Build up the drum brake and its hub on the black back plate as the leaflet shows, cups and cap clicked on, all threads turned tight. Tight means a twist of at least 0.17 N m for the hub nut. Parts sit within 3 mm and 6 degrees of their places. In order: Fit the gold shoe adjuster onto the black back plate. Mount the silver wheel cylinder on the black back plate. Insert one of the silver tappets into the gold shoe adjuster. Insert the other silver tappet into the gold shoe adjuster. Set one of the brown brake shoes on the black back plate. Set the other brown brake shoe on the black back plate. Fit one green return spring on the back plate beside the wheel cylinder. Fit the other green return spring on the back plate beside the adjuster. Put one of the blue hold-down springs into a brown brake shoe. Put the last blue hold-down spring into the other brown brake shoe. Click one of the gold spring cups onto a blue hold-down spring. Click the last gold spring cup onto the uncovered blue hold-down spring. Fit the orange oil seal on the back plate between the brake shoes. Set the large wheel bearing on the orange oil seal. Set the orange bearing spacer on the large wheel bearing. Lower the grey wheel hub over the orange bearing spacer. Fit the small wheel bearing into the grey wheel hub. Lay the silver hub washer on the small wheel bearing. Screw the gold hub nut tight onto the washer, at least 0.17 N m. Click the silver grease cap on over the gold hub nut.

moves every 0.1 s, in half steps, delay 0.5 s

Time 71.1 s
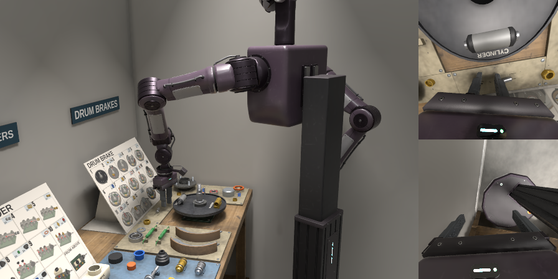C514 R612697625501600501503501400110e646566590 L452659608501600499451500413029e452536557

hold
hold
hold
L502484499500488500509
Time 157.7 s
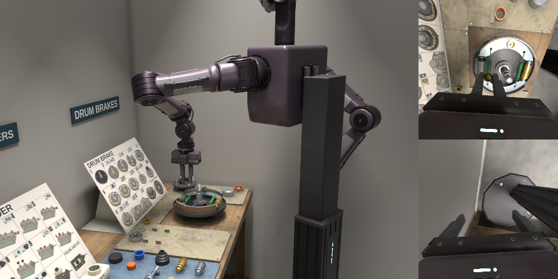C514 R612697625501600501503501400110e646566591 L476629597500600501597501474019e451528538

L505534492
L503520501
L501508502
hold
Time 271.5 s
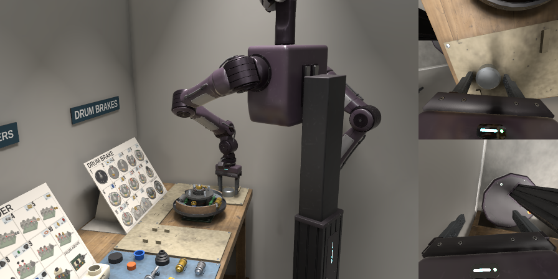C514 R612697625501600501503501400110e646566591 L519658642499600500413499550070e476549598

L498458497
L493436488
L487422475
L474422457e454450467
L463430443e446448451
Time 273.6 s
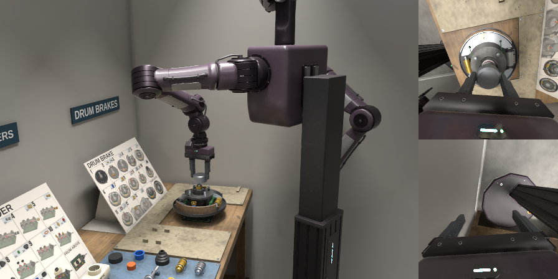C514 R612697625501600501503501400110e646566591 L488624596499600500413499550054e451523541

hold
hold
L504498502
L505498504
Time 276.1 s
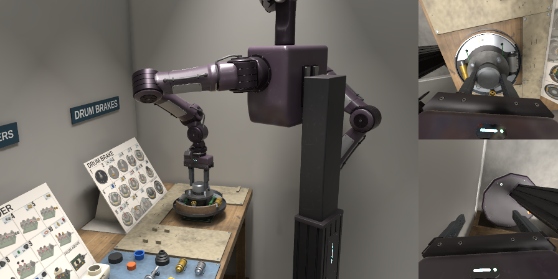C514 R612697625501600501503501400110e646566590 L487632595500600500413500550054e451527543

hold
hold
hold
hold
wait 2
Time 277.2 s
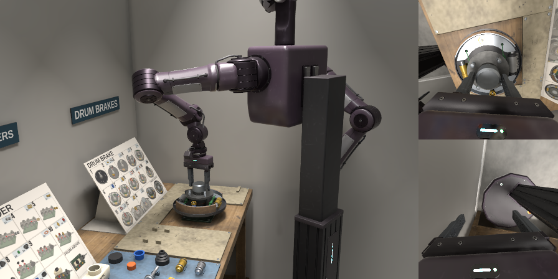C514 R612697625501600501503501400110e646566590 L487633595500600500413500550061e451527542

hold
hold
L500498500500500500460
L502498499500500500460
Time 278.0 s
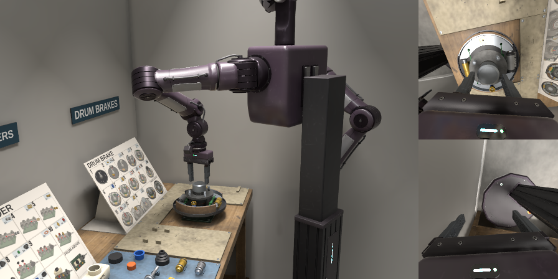C514 R612697625501600501503501400110e646566590 L487627595500600500413500550061e451524541

hold
hold
L502500499
L502508499
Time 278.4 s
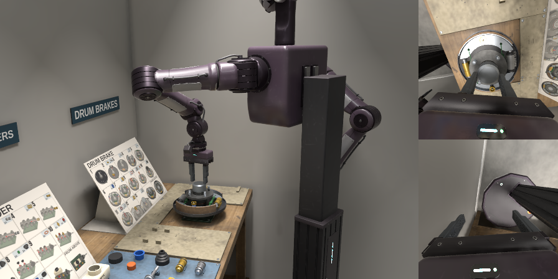C514 R612697625501600501503501400110e646566590 L487627595500600500413500550041e451524541

L502516499
L503520501
L503528501
L503532501
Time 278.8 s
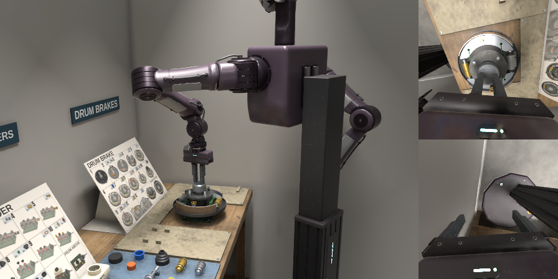C514 R612697625501600501503501400110e646566590 L487628595500600500413501550020e451524541

L503536501
hold
hold
hold
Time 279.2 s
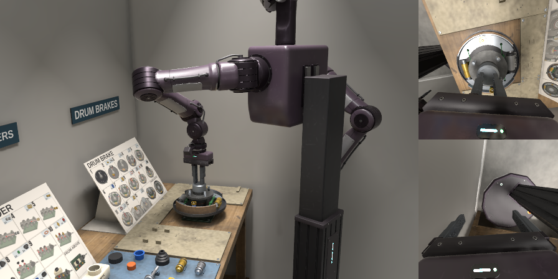C514 R612697625500600501503501400110e646566591 L487629595500600500413500550020e451525541

L503520501
L503502501501500497509
L503478501
L505452509500500500540
L512444530500500500540e499470533
L521452557500500500540
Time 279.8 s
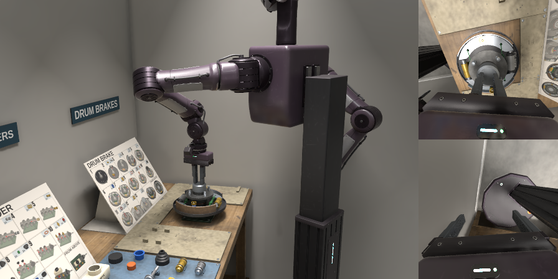C514 R612697625500600501503501400110e646566591 L487629595499600500413500550020e451525541

L525466579500500500540
L525480590500500500527
L525490590
L524494586
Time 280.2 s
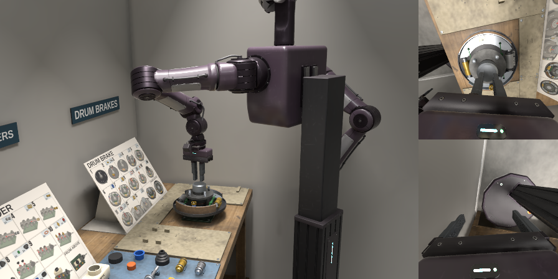C514 R612697625501600501503501400110e646566590 L487624596501600500413501550024e451523541

L521496565
L514500543
L508502525501500502500
L505502511
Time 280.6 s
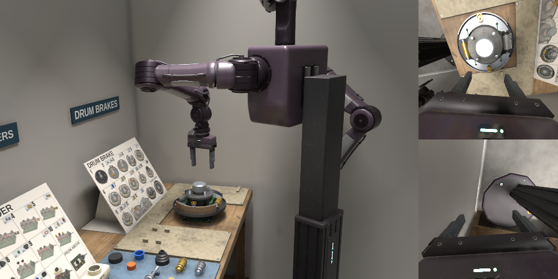C514 R612697625501600501503501400110e646566591 L492616615501600500413501550080e451520563

L502502503
hold
hold
hold
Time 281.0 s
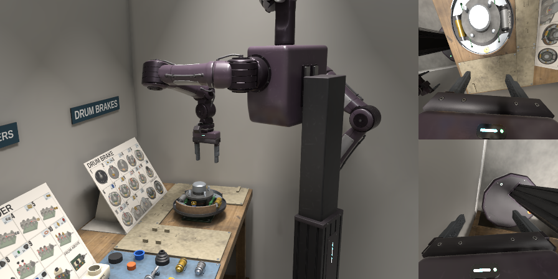C514 R612697625501600501503501400110e646566590 L496616627501600500413501550080e454520573

hold
L501500497
L500500496
hold
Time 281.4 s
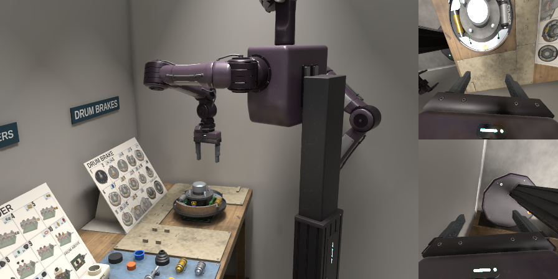C514 R612697625501600501503501400110e646566590 L496616629500600500413500550080e455521575

hold
hold
hold
hold
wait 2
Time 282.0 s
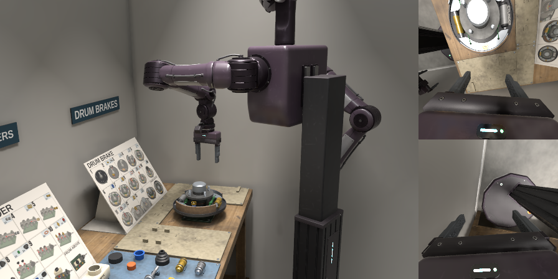C514 R612697625501600501503501400110e646566590 L496616629500600500413500550080e455521575

hold
hold
hold
hold
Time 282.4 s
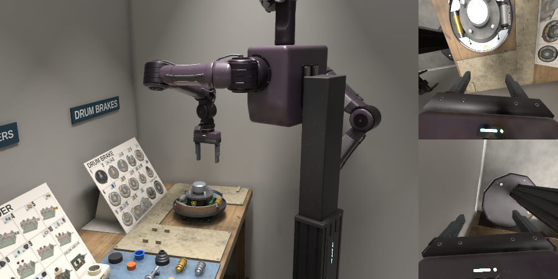C514 R612697625501600501503501400110e646566590 L496616629500600500413500550080e455521575

hold
hold
hold
hold
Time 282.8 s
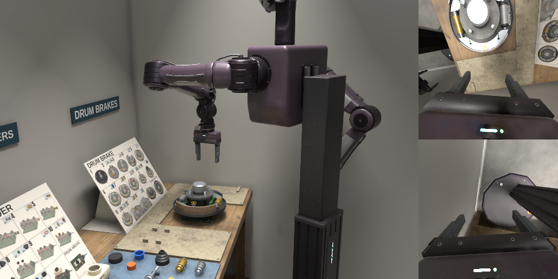C514 R612697625501600501503501400110e646566590 L496616629500600500413500550080e455521575

done
